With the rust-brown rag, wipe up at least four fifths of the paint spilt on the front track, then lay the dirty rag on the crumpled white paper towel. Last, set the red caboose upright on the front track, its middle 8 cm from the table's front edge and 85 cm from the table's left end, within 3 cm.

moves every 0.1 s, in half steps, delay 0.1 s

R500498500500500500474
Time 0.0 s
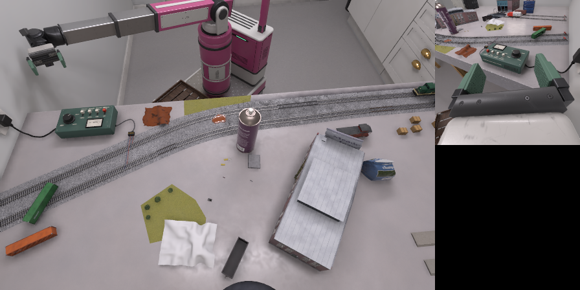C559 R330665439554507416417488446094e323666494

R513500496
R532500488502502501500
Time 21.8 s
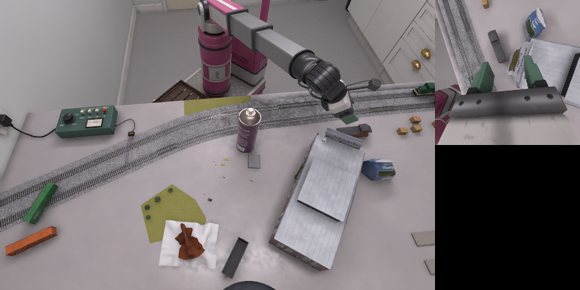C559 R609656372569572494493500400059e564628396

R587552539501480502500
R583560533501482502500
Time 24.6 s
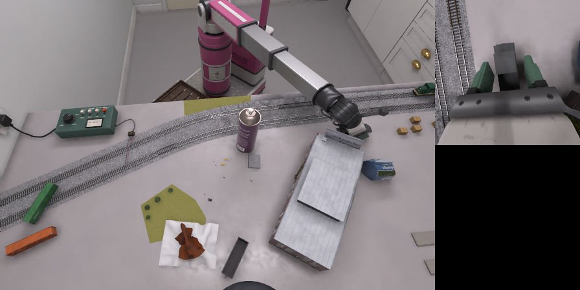C559 R639698382567574509512500401059e595666399

hold
hold
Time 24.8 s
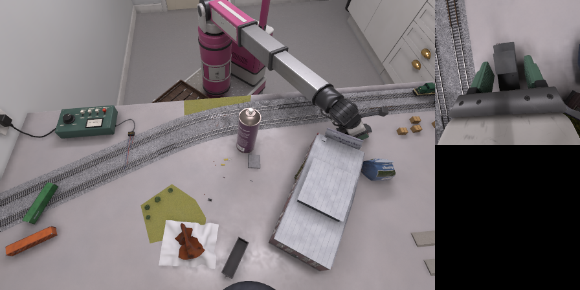C559 R639699382567574509512500401059e595666399

R498496501500500500469
hold
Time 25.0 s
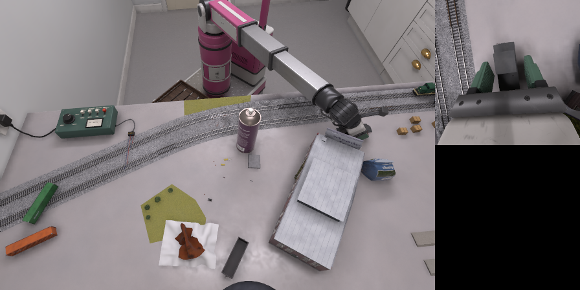C559 R639699382567574509512500401059e595666399

hold
hold
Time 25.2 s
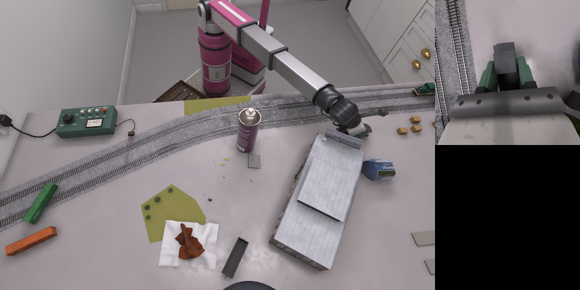C559 R639698382567574509512500401035e595666399

hold
hold
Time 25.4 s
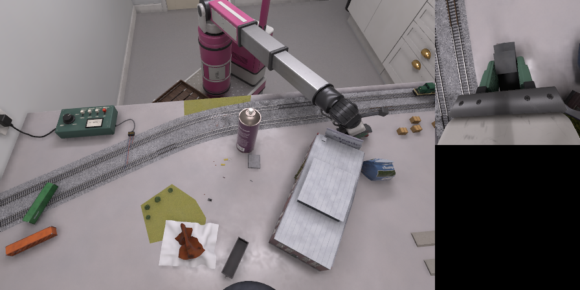C559 R639698382567574509512500401035e595666399

hold
R498498501500500500490
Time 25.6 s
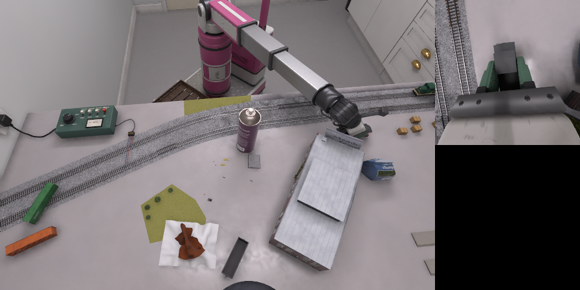C559 R639698382567574509512500401035e595666399

R498494501
R499488502
